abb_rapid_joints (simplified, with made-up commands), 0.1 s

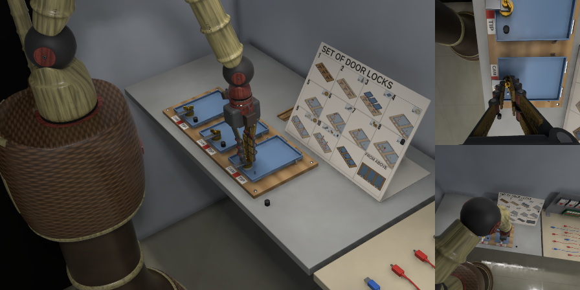R joints 19 20 46 95 0 19 56, 476 -155 890, 0 0 -100, 97 26 0, 11. Torso joints 353. Base. Camera 86 -1443 1959, 19 77 -61, 95 -31 -10
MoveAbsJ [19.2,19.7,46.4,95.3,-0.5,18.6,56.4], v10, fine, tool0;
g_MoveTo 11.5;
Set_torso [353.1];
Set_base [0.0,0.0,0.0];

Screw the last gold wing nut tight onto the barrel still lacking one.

MoveAbsJ [19.2,19.7,46.4,95.2,-0.4,18.5,57.0], v10, fine, tool0;
g_MoveTo 25.8;
